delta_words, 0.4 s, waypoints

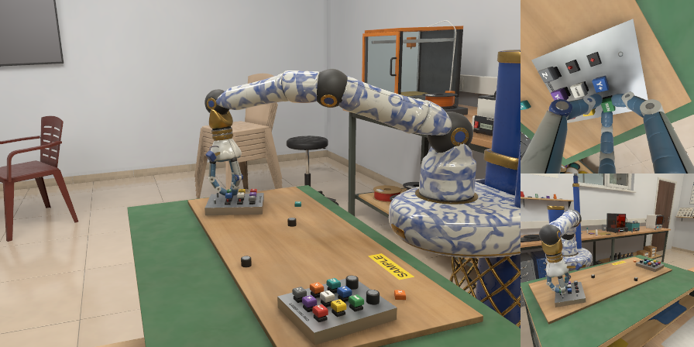R -101 406 1371, 9 99 -8, -63 12 77, 17, tips 0 -18 146, 15 7 145, -14 7 145. Base. Camera 462, -1 25 97, 100 4 0

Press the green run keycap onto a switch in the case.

R right 1 up 5 near 1 tipaway 4 tipleft 3 close 15t500509496i491494496m508495496 B500500500
